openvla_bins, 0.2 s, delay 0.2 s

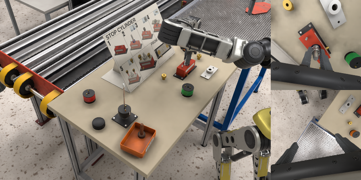R 609 -380 1294, 0 73 68, -99 11 -13, 110. L 264 -154 1369, 0 73 68, 8 68 -73, 23. Base. Camera 1699, 0 -73 -68

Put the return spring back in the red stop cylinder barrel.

128 128 128 128 128 128 255 128 128 128 128 128 128 43 128 128 128
